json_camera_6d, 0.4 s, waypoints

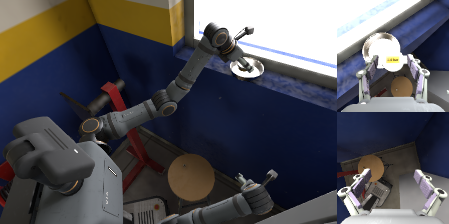R 335 308 727, 35 26 90, 65 63 -43, 106. L 320 -204 763, 70 25 67, 31 73 -60, 74. Camera 1895, -10 -60 -79
{"right": {"position": [0.335, 0.308, 0.727], "rotation": [0.679, -0.732, -0.055, 0.646, 0.631, -0.429], "gripper": 0.106}, "left": {"position": [0.320, -0.204, 0.763], "rotation": [0.641, -0.631, -0.437, 0.310, 0.734, -0.604], "gripper": 0.074}}

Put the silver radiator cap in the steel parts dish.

{"right": {"position": [0.335, 0.307, 0.727], "rotation": [0.679, -0.732, -0.055, 0.646, 0.631, -0.428], "gripper": 0.106}, "left": {"position": [0.343, -0.238, 0.789], "rotation": [0.631, -0.642, -0.435, 0.331, 0.730, -0.598], "gripper": 0.064}}
